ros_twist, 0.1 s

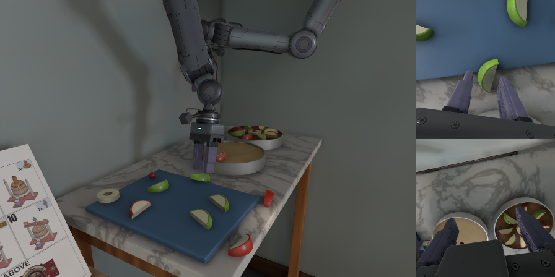R 497 -56 230, 0 0 -100, 0 -100 0, 94. L 302 265 49, -5 25 -97, 93 -35 -14, 39. Base. Camera -70 886 351, 48 -83 -29, -87 -50 0

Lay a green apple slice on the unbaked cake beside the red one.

right_twist: {linear: {x: 0.000, y: 0.000, z: 0.000}, angular: {x: 0.00, y: 0.00, z: 0.00}}
right_gripper: {position: 0.094}
left_twist: {linear: {x: -0.007, y: 0.020, z: -0.061}, angular: {x: 0.00, y: 0.00, z: 0.00}}
left_gripper: {position: 0.039}
cmd_vel: {linear: {x: 0.000, y: 0.000}, angular: {z: 0.00}}
